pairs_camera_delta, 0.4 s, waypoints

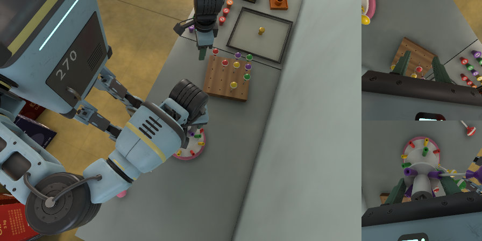R 18 19 633, 0 32 95, -100 9 -3, 74. L 73 -261 715, 0 32 95, -11 -94 31, 50. Base. Camera 1609, -1 -32 -95

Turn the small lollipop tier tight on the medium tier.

R: position x=+0 y=-1 z=-2 rotation rx=-0.5 ry=-14.2 rz=-43.4 grip=-11 | L: position x=+0 y=+1 z=+0 | base forward=+0 left=+0 turn_left=+0.0
